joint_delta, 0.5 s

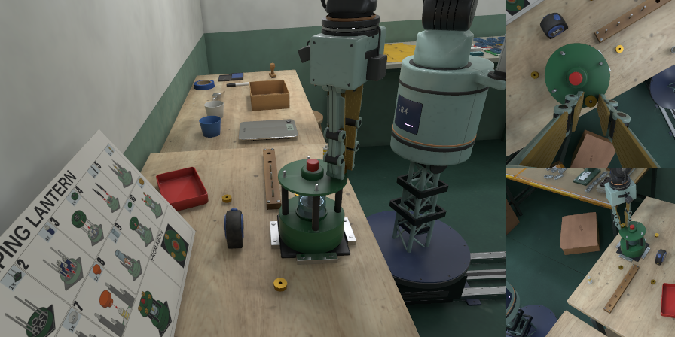R joints -35 41 95 0 45 92, 703 466 180, 0 0 -100, -84 -54 0, 31. Torso joints 233. Base. Camera 1049 998 525, -26 -83 -49, -94 33 -6

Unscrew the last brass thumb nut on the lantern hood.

R499499503498496904469 B500500500
